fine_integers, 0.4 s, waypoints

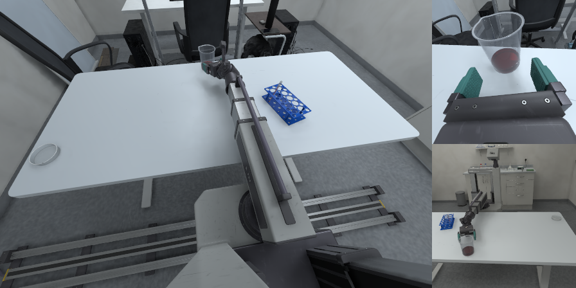R 786 53 809, 92 30 -26, 31 -95 0, 94. Base. Camera 22 159 1252, 51 -8 -85, -16 -99 0
78618,5281,80909,-23253,-3685,-17853,9400,0,0,0

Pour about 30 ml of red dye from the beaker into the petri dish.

82287,6637,80915,-23252,-3677,-17857,9400,-2,0,0
